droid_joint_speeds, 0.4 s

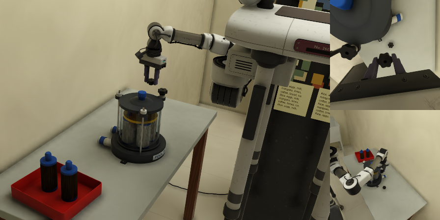R joints 86 96 -78 116 -80 98 -51, 624 -204 266, 1 -1 -100, 99 -14 1, 38. Torso joints 668. Base. Camera -6 1224 880, 32 -84 -43, -91 -40 9

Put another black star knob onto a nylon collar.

[-0.35, 0.13, 0.03, -0.09, 0.12, -0.01, -1.70, 0.99, 0.000, 0.000, 0.000, 0.000]
